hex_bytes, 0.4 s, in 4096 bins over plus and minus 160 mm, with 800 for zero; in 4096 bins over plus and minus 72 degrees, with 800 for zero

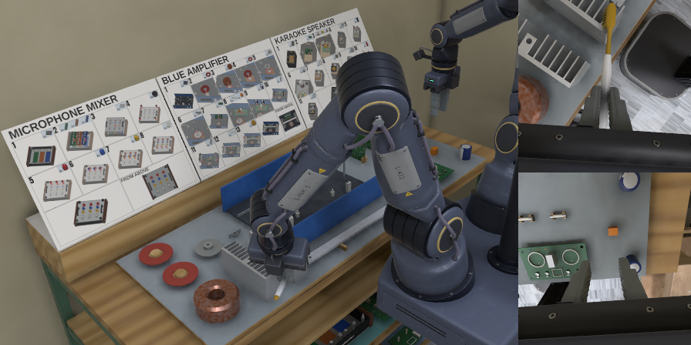R 477 717 1495, 0 100 0, 74 0 67, 34. L 4 783 885, 10 94 32, 95 0 -30, 10. Base. Camera 1730, -3 51 86, 100 6 0

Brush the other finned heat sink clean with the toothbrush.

8047FC800800800800B179C554889C800800800FF0800800800
